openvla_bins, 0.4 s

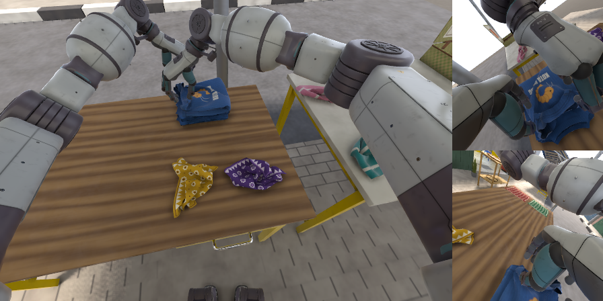R -172 -214 695, -2 57 82, -98 16 -13, 32, tips 21 32 153, 30 84 154, 6 85 154. L -198 -327 768, -3 56 83, -98 15 -14, 32, tips 21 -32 154, 30 -84 155, 6 -84 155. Base. Head 0 56. Camera 1406, 0 -56 -83

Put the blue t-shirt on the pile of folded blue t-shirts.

133 124 131 124 115 138 135 128 117 128 128 139 128 128 139 128 132 129 124 123 115 137 133 128 139 128 128 117 128 128 117 128 128 128 128 128 128
